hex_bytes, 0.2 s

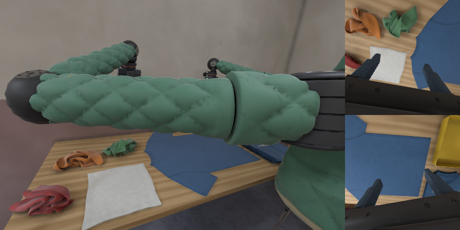R 296 151 1182, 0 100 0, 76 0 65, 93. L -222 131 824, -3 100 7, 91 0 40, 94. Base. Camera 531, 2 28 96, 100 -7 0

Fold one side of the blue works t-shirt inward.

8238B69367FC7F269833390992495A80C85280130E800800800
